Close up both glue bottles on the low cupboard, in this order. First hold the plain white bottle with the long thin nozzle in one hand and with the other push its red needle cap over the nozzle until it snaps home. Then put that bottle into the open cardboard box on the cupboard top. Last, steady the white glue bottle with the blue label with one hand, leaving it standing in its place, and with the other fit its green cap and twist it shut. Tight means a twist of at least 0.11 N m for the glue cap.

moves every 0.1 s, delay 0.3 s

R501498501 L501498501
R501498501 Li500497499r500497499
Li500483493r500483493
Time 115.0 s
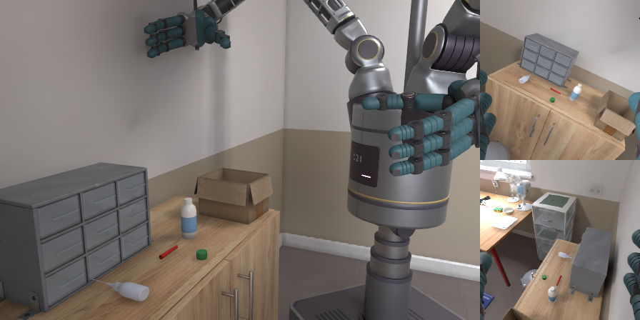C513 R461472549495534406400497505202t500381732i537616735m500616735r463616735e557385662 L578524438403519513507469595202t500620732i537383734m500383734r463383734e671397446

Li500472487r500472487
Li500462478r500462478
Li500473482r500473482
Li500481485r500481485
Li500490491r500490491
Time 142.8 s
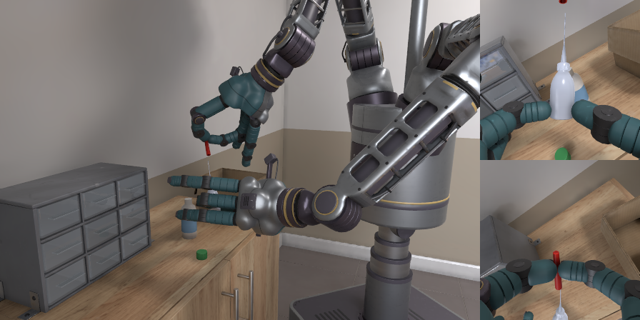C513 R478542504436570533571537559000t500481709i537633728m500510711r463641725e575404546 L484580472426520564566539564026t500530707i537376733m500476709r463424744e624480420

Lr500518498
Lt500495497r500518497
Lr500517497
Lr500517496
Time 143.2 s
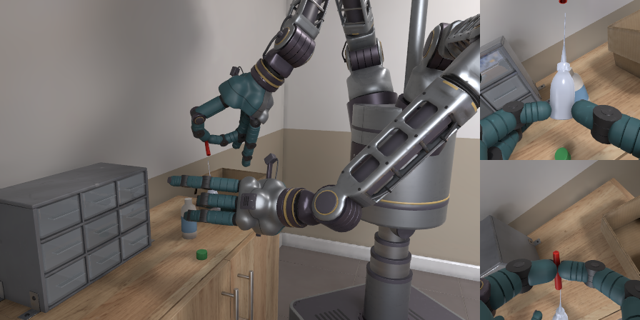C513 R478542504436570533571537559000t500481709i537633728m500510711r463641725e575404546 L484580472426520564566539564026t500530708i537376733m500476709r463450744e624480420

hold
hold
Lr500517494
Lr500516494
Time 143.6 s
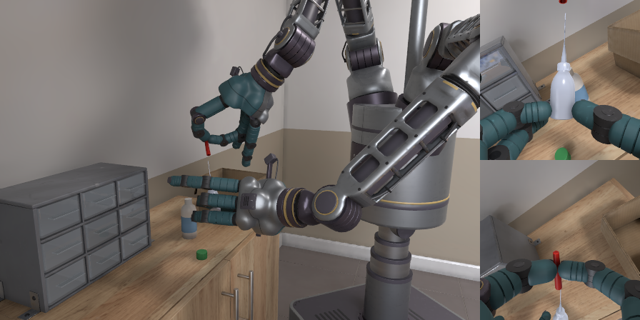C513 R478542504436570533571537559000t500481709i537633728m500510711r463641725e575404546 L484580472426520564566539564026t500531708i537376733m500477709r463471740e624480420

Lr500516494
Lr500516493
Lr500515492
Lr500515492
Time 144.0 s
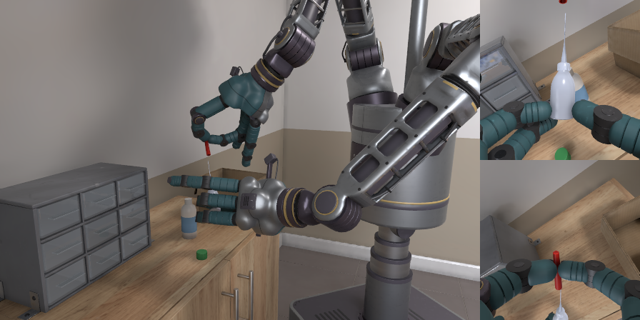C513 R478542504436570533571537559000t500481709i537633728m500510711r463641725e575404546 L484580472426520564566539564026t500531708i537376733m500477709r463488734e624480420

Lr500515491
Lr500514491
Lr500514490
hold
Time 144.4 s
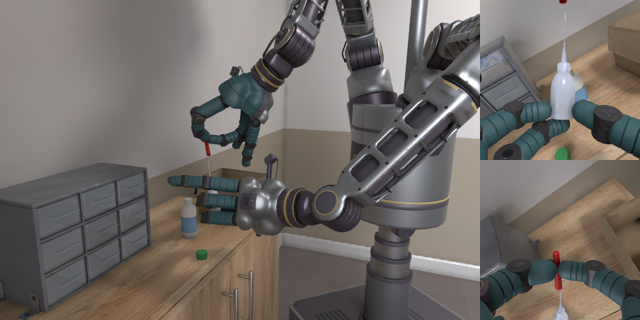C513 R478542504436570533571537559000t500481709i537633728m500510711r463641725e575404546 L484580472426520564566539564026t500531708i537376733m500477709r463505726e624480420

hold
R500500504498501501500
R500503506497501501500
R500504506497501501500
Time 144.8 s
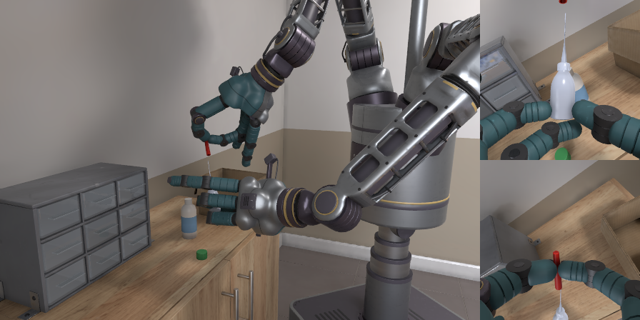C513 R478542504436570533571537559000t500481709i537633728m500510711r463641725e575404546 L484580472426520564566539564026t500531708i537376733m500477709r463522715e624480420

R500502504498501501500
R500500503
hold
hold
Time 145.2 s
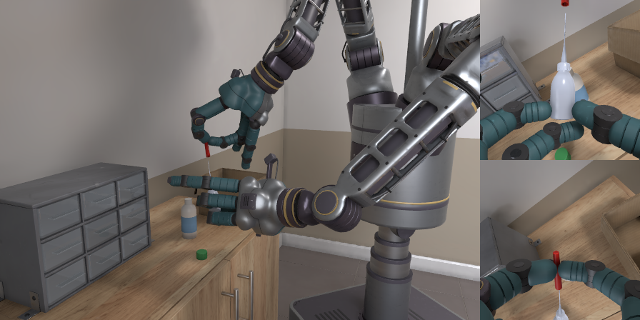C513 R478544505436570531572540557000t500481709i537633728m500510711r463641725e576404546 L484580472426520564566539564026t500531708i537376733m500477709r463523714e624480420

hold
R502501500
R502504497
R502505496
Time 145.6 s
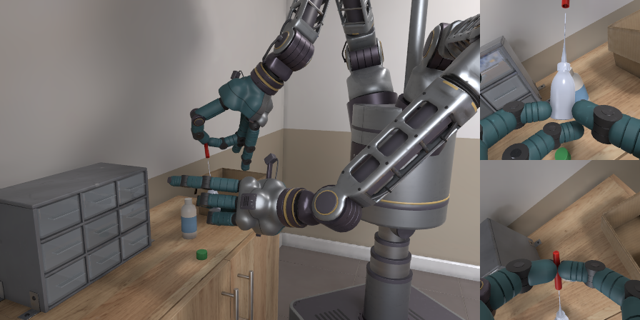C513 R478544505436570531572540557000t500481709i537633728m500510711r463641725e576404546 L484580472426520564566539564026t500531708i537376733m500477709r463523714e624480420

R502504496499500500500
R503505495
R503507494
R503509492
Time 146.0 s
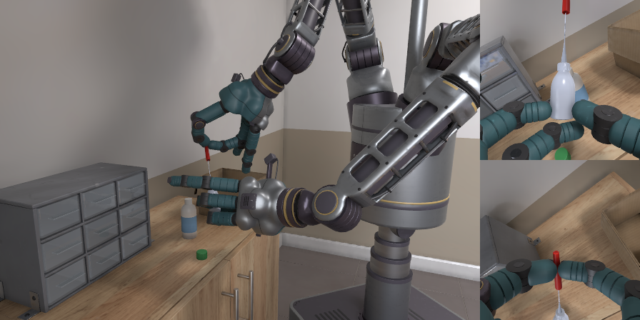C513 R478546504436570531572540556000t500481709i537633728m500510711r463641725e575405544 L484580472426520564566539564026t500531708i537376733m500477709r463523714e624480420

R503510491
R503510490
R503510490e501516487
R504510490
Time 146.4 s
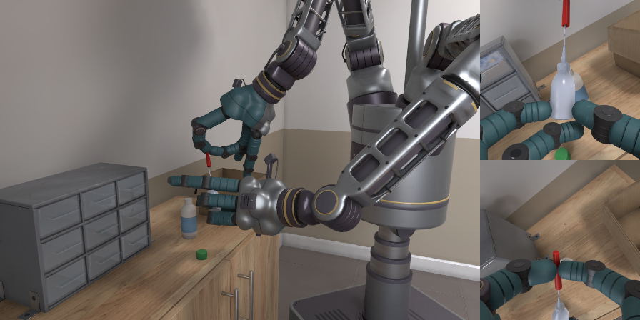C513 R479550500436570531572541556000t500481709i537633728m500510711r463641725e575409542 L484580472426520564566539564026t500531708i537376733m500477709r463523714e624480420

R504510491
R503508493
R502506495
R501502498
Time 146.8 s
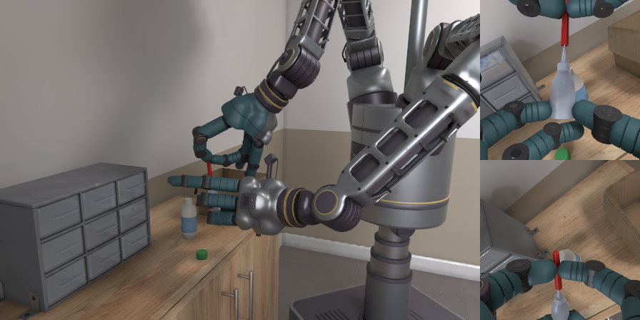C513 R481555495436570531572540556000t500481709i537633728m500510711r463641725e576414537 L484580472426520564566539564026t500531708i537376733m500477709r463523714e624480420

hold
hold
hold
hold
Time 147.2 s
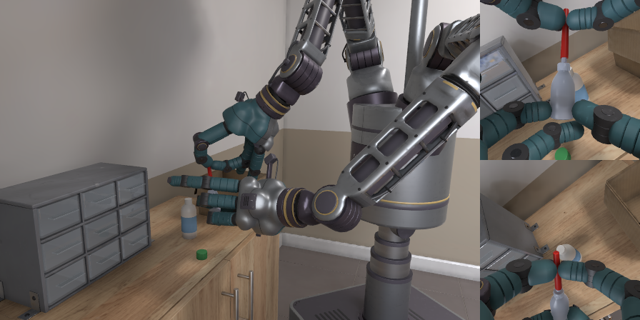C513 R481558493436570531572541556000t500481709i537633728m500510711r463641725e576417535 L484580472426520564566539564026t500531708i537376733m500477709r463523714e624480420

Rt500503498m500497499r500504497
Rt500501499m500499499r500502499
Rt500499500m500501500r500501500
Rt500498500
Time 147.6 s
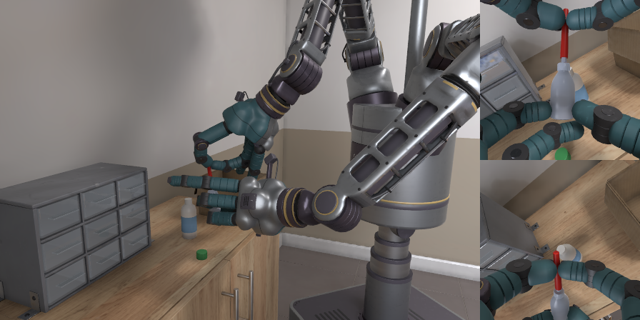C513 R481558493436570531572541556000t500481709i537633728m500510711r463641725e576417535 L484580472426520564566539564026t500531708i537376733m500477709r463523714e624480420

Rt500497500m500502500
Rt500495500i500511493m500509500r500508494
Rt500491500i500521487m500513500r500516488
Rt500494499i500521486r500512491
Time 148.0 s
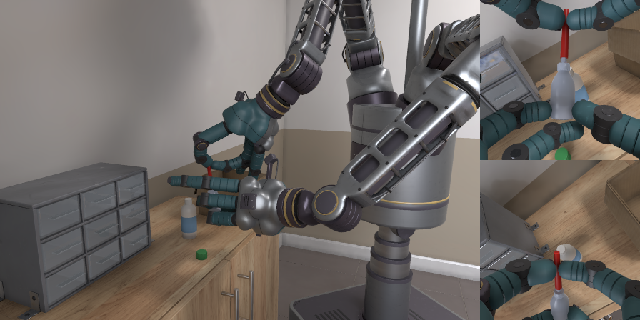C513 R481558493436570531572541556002t500480709i537633728m500510711r463641725e576417535 L484580472426520564566539564026t500531708i537376733m500477709r463523714e624480420

Rt500497499i500518487
Ri500512490r500514489
hold
Ri500505496
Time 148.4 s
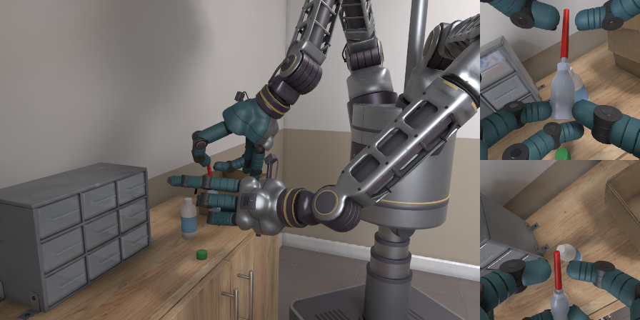C513 R481558493436570531572541556021t500473708i537653716m500522711r463649719e576417535 L484580472426520564566539564026t500531708i537376733m500477709r463523714e624480420

R501498502r500506494
R500493506i500501499r500504496
R498487511r500504496
R497482515r500504496
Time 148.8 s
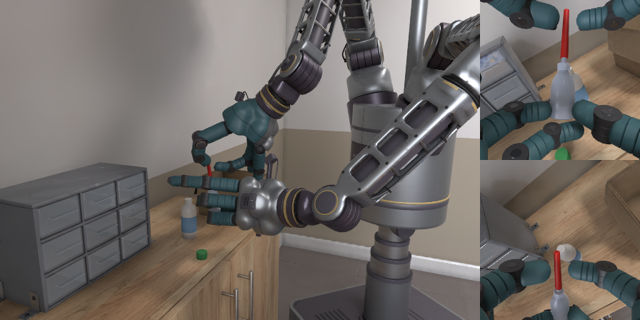C513 R481558493436570531572541556022t500473708i537664707m500523711r463661710e576417535 L484580472426520564566539564026t500531708i537376733m500477709r463523714e624480420

R497482516i500504496r500506494
R494486511r500504496
R490490504r500504496
R488494499 L500499501
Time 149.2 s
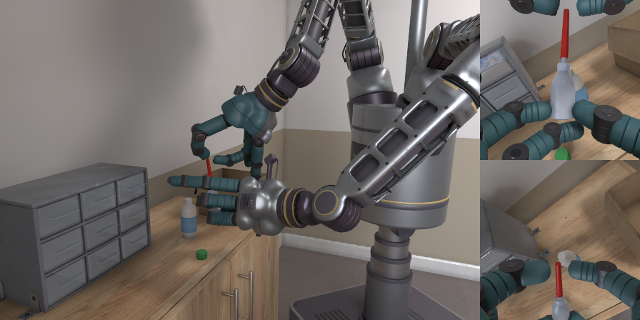C513 R480553497436570530572541556022t500473708i537660711m500523711r463659711e576413538 L484580472426520564566539564026t500531708i537376733m500477709r463523714e624480420

R489496497r500504496
R490496496r500504496
R491497497r500504496
R495498499r500504496
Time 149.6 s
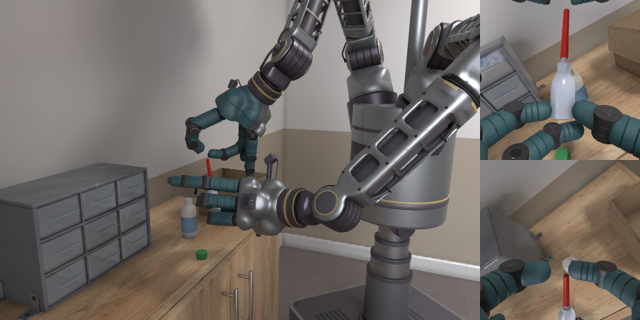C513 R476550498436571531572540556022t500473708i537661710m500523711r463657713e574411541 L484580472426520564566539564026t500531708i537376733m500477709r463523714e624480420

Rr500504496
Rr500504496
Rr500506495
hold
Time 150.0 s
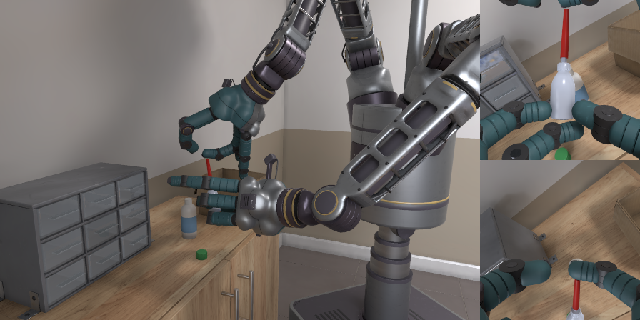C513 R472550497437571531572540556022t500473708i537661710m500523711r463654715e572413541 L484580472426520564566539564026t500531708i537376733m500477709r463523714e624480420

R500498501
R501499500r500506494
R502501499r500506494
R502502498r500506494
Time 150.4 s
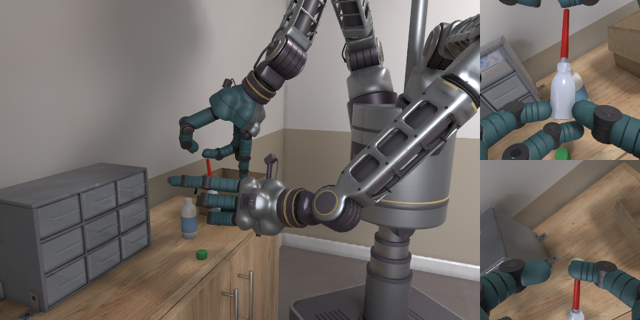C513 R472550497436570531572541556022t500473708i537661710m500523711r463655714e572413541 L484580472426520564566539564026t500531708i537376733m500477709r463523714e624480420

R502502498r500504497
R501502498
R502502498r500504496
R502502498m500501500r500506494
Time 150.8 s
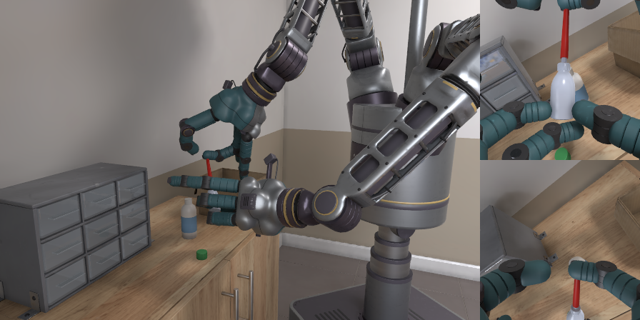C513 R473551496436570531572541556022t500473708i537661710m500523711r463655715e572414540 L484580472426520564566539564026t500531707i537376733m500477709r463523714e624480420

R502503497r500506494
R502503498r500504497 Lr500505494
R502502498
R501501498r500504496 Lr500504494
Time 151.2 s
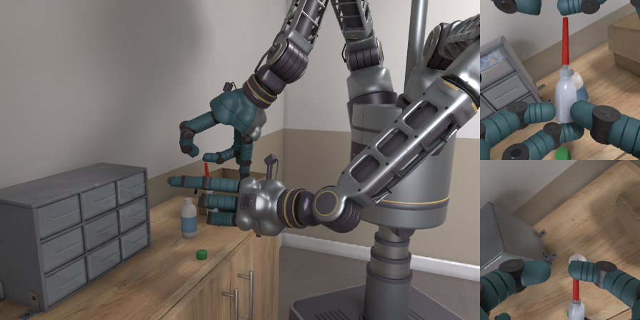C513 R473552494436571531572541556022t500473708i537661710m500524711r463655715e572415539 L484580472426520564566539564015t500527705i537376733m500484705r463523714e624480420

Rr500506494 Lr500503495
Rr500506494 Lr500502495
Rr500507494 Lr500502495
R501498501 Lr500502495
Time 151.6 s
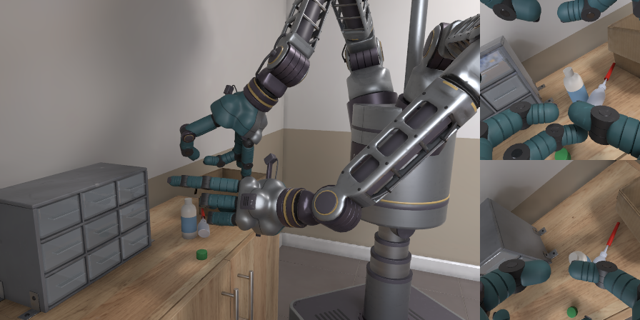C513 R473554493436570531572541556023t500473708i537661710m500524711r463656714e572417538 L484580472426520564566539564011t500526705i537376733m500486704r463528708e624480420

Lr500502495
Rr500506494 Lr500502495
Rr500506494 Lr500502495
Lr500502495
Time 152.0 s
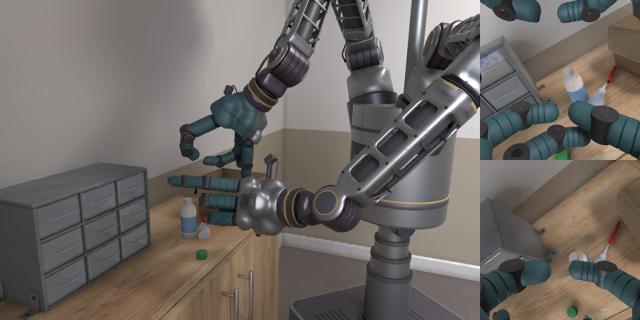C513 R473554493436570531572541556023t500473708i537661710m500524711r463659712e572417537 L484580472426520564566539564011t500526705i537376733m500486704r463531701e624480420

Rr500504496 Lr500502495
Lr500502495
R501498502 L501497502t500507507i500472484m500486506r500481518
R504493508498503500500r500504496 L504492505497501498500t500514508i500460474r500374549
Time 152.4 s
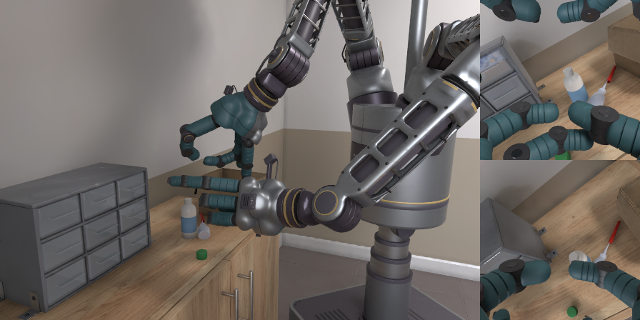C513 R473554493436570531572541556023t500473708i537661710m500524711r463659711e572417537 L484580472426520564566539564011t500526705i537376733m500486704r463533695e624480420

R508487515496506500500r500504496 L508485510494502496500t500508502r500304511
R513480523493509500500r500504496 L511478516490503493500t500504498
R517477529491511500500r500508492 L512475520487505491500t500500497
R516477534490513499500 L509476524486506490500
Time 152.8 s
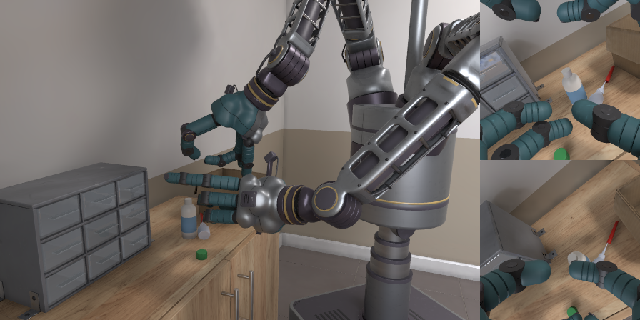C513 R474553494437571531573542553023t500473708i537661710m500524711r463656714e572416538 L485579473426523564567540563030t500533711i537345715m500475709r463472738e625478420

R513479539490514499500 L505480525485506489500t500500501
R507484545490514499500 L501485526485506489500t500502505m500501500
R503489550491515499500r500508493 L498488527485507489500t500501503i500503502m500509496r500504504
R498496552491514499500 L496490528484507489500t500497500i500500499m500499500r500499500
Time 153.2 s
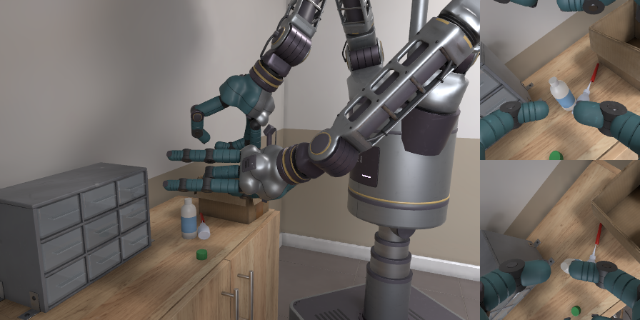C513 R481544507441575531580549534023t500473708i537661710m500524711r463656714e575403547 L489570482434542562575541552033t500533706i537336707m500473710r463337707e623454423

R494501552492513499500r500504496 L495490527484507489500i500499499m500498501e459449547
R492502549493512499500r500506494 L495491525485506489500e462456547
R493500545494510499500 L495493521486505490500t500498499e462462549
R494498541494509499500r500506494 L495493518487505491500e463466551
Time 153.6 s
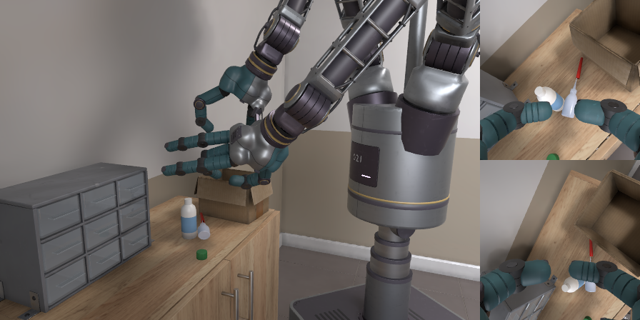C513 R482542527447580529585552510023t500473708i537661710m500524711r463660711e575391560 L489567492447564555584539537029t500533709i537338708m500476709r463337708e611430436

R494496542495509499500r500506494 L494495516487505491500e464471553
R493493542495508500500r500506494 L492496514486505491500e464476554
R493491543495508500500r500507494 L490498511486505490500e463482556
R493488544494508500500 L489499508485504490500e463487557
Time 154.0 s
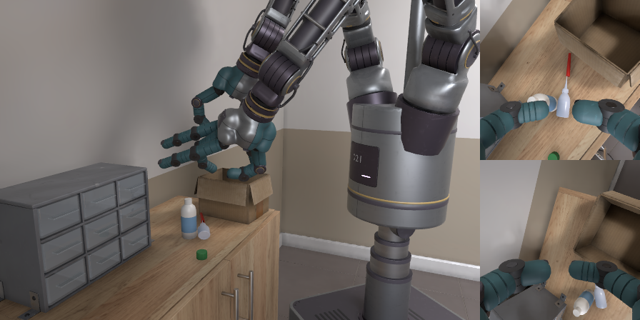C513 R479542545452583528585552492023t500473708i537661710m500524711r463658712e572385571 L487565500460579545591533525030t500531708i537336706m500473710r463337708e598413454

R493487546494508499500 L488501507484504490500e463493557
R493486547494509499500 L486502507484505490500
R494487546495509500500e497491531 L486502506483505490500
R494488540495507500500e499493526 L486502506483505490500
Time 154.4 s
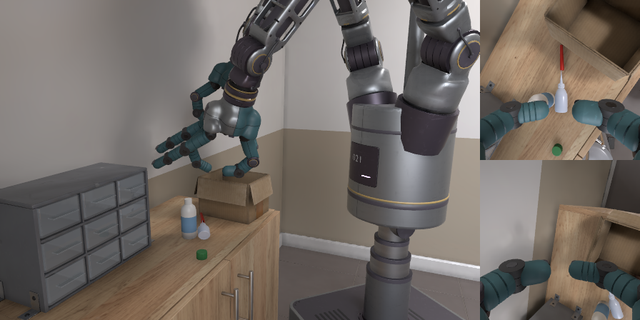C513 R475539563455586526584550478023t500473708i537661710m500524711r463663708e570379584 L483566503474591532596523513030t500531708i537336706m500473710r463337708e585405475

R496490533497506500500e498495521 L487502505483505490500
R497492525498505500500e497498516 L488502504485505492500
R499495515499503500500 L490502503488504494500
R500497506 L494502502490503495500
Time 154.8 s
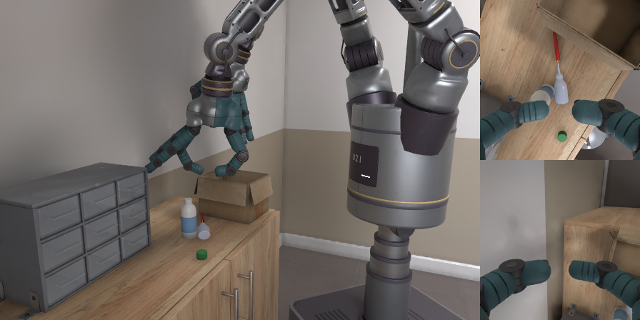C513 R472534582458588522581547464023t500473708i537661710m500524711r463664707e571374600 L478567505490598514599510502030t500531708i537336706m500473710r463337708e571405498

R501497500 L497500501493502497500
L499499501
hold
hold
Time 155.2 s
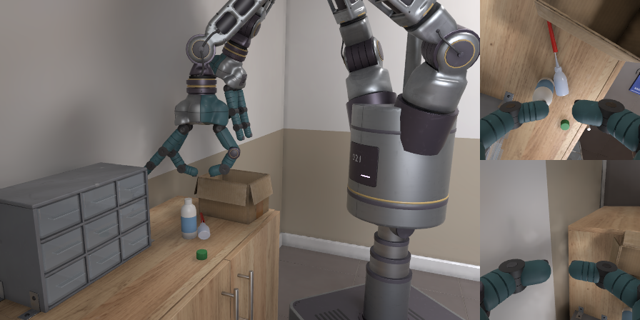C513 R471533587460589522579546460023t500473708i537661710m500524711r463664707e571372607 L474569506500600499600500496030t500531708i537336706m500473710r463337708e562410515

hold
hold
hold
R502498498 L502499498
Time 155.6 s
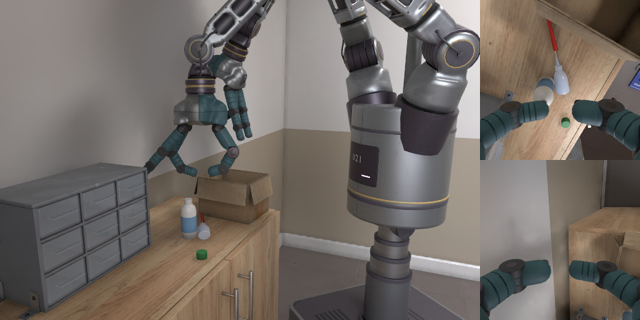C513 R472533587459589523579546461023t500473708i537661710m500524711r463664707e571372606 L474569506500600497600500496030t500531708i537336706m500473710r463337708e561411518

hold
hold
R502498500
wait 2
L500505502
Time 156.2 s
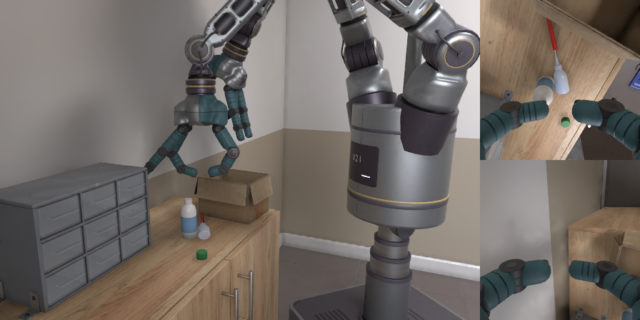C513 R472533587459589523579546461023t500473708i537661710m500524711r463664707e571372606 L474569505500600497600500496030t500531708i537336706m500473710r463337708e561411518

L499515504499499500500
L499526505
L498532505499499501500
L498534503
L500534501
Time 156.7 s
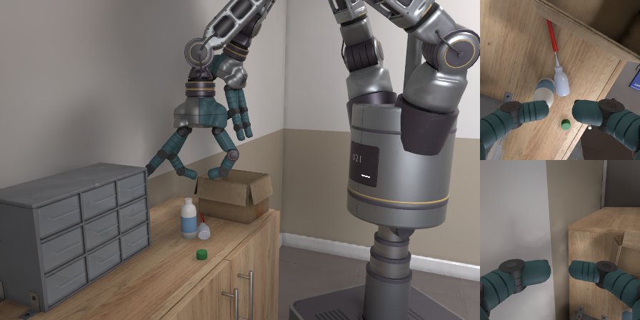C513 R472533587459589523579546461023t500473708i537661710m500524711r463664707e571372606 L474572506500600497600500496030t500531708i537336706m500473710r463337708e559413519

L501534500
L502534499
L501532500
L501528500
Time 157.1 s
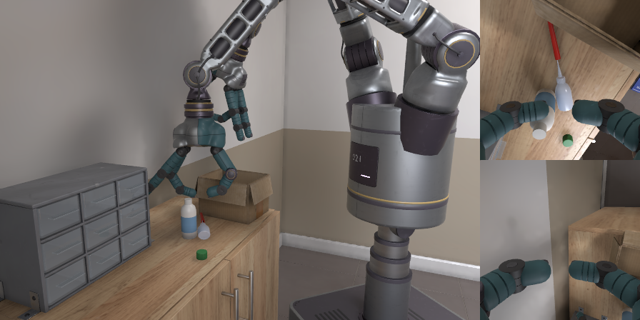C513 R472533587459589522579546461023t500473708i537661710m500524711r463664707e571372606 L473587508501600496600499497030t500531708i537336706m500473710r463337708e554423520

L501522499
L502516499
L501509500
hold
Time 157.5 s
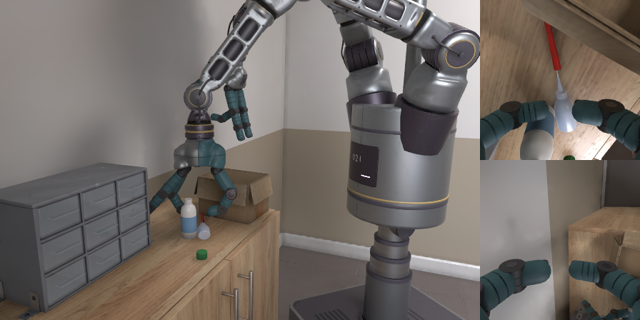C513 R472533587459589522579546461023t500473708i537661710m500524711r463664707e571372606 L473602508501600496600499497030t500531708i537336706m500473710r463337708e549433520

hold
hold
hold
L502500499
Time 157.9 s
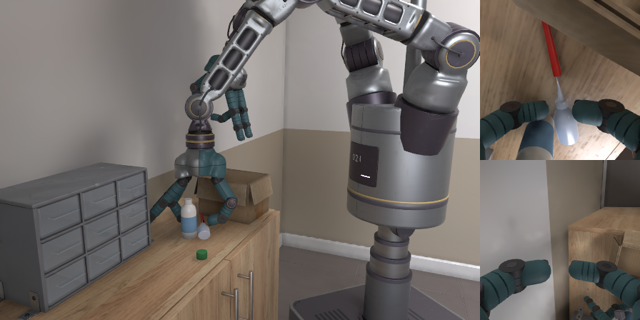C513 R472533587459589523579546461023t500473708i537661710m500524711r463664707e571372606 L473607508500600496600500497030t500531708i537336706m500473710r463337708e548436520

L503502499500501500500
L503503499
L502503500
L502504500
